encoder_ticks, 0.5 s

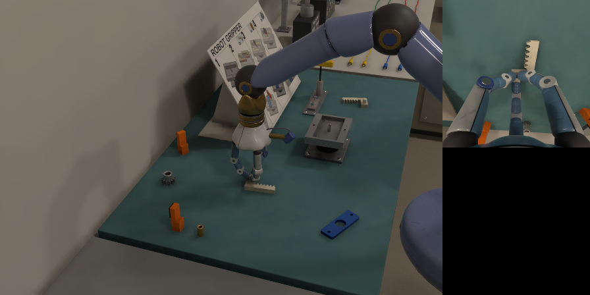R joints -16 42 -6 83 4 55 -70, 588 112 28, 0 0 -100, 19 98 0, 5, tips 0 -9 146, 10 6 146, -10 6 146. Torso joints 528. Camera 23 1076 817, 47 -70 -54, -84 -54 -4
1869,2529,1983,2987,2097,2677,1249,5,0,-9,146,10,6,146,-10,6,146,528

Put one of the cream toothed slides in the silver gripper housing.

1868,2489,1980,2963,2090,2742,1261,0,0,2,141,-4,-2,138,4,-2,138,528
